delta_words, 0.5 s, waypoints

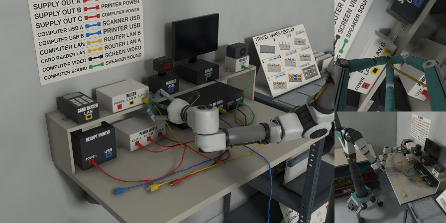R -61 585 1319, -59 18 79, 14 98 -12, 3, tips 0 -11 199, 7 1 200, -5 2 199. Base. Camera 1621, 0 42 91, 100 1 0

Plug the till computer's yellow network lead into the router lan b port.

R left 1 down 1 away 2 tipaway 5 tipleft 5 close 3t500504499i493496497m506498498 B500500500
